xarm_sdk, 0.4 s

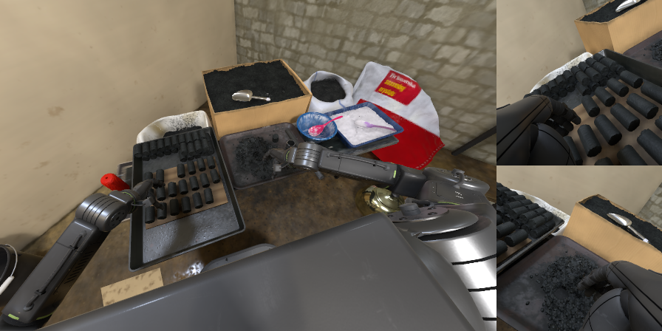R 425 -199 147, 0 26 -97, 100 1 0, 74, tips 13 -4 105, 18 83 106, 3 83 105, -11 83 102, -23 82 89. L 425 201 144, 0 -27 -96, -100 0 0, 75, tips 13 4 104, 18 -83 105, 3 -83 105, -11 -83 102, -23 -83 88. Base. Camera 118 -19 682, 53 -16 -83, -29 -96 0
right.set_servo_cartesian([424.9, -198.8, 146.7, 179.9, -14.8, 90.3])
right.set_gripper_position(782)
right.move_thumb(13.0, -4.0, 105.0)
right.move_index(17.8, 82.5, 105.7)
right.move_middle(3.4, 82.9, 105.4)
right.move_ring(-10.8, 83.2, 102.5)
right.move_little(-23.2, 82.1, 88.9)
left.set_servo_cartesian([424.6, 201.4, 144.0, -179.9, -15.5, -89.9])
left.set_gripper_position(788)
left.move_thumb(12.8, 4.4, 104.3)
left.move_index(18.0, -82.6, 104.9)
left.move_middle(3.2, -83.1, 105.3)
left.move_ring(-10.6, -83.2, 101.9)
left.move_little(-23.2, -83.1, 88.1)
base.move(0.0, 0.0, 0.0)

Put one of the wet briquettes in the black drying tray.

right.set_servo_cartesian([425.5, -199.1, 146.1, 180.0, -14.9, 90.3])
right.move_thumb(12.8, -3.9, 105.0)
right.move_index(17.8, 82.6, 105.7)
right.move_middle(3.3, 82.6, 105.8)
right.move_ring(-10.7, 82.7, 102.6)
right.move_little(-23.2, 82.9, 88.5)
left.set_servo_cartesian([425.3, 201.0, 143.6, -180.0, -15.4, -89.9])
left.set_gripper_position(792)
left.move_thumb(13.0, 4.9, 104.3)
left.move_middle(3.3, -83.4, 105.1)
left.move_ring(-10.5, -82.4, 102.5)
left.move_little(-23.2, -82.2, 88.5)
base.move(-41.1, 82.2, 1.7)
